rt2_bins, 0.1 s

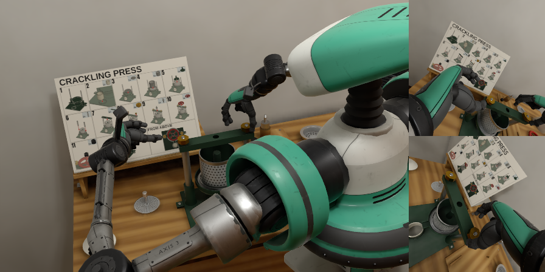R 493 -62 255, 0 0 -100, 94 35 0, 66, tips 15 7 125, 23 88 126, 7 87 125, -10 40 66, -21 39 60. L 528 209 322, 15 -89 -42, -99 -17 0, 53, tips 14 -13 125, 23 -80 126, 6 -81 126, -10 -40 66, -21 -39 60. Base. Camera -428 589 977, 72 -41 -56, -54 -84 -7

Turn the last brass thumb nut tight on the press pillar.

0 126 127 128 128 128 159 100 128 118 128 128 124 128 128 125 128 128 128 128 128 128 128 128 128 128 128 128 128 114 128 128 128 128 128 128 128 128 128 128 128 128 128 128 128 128 128 128
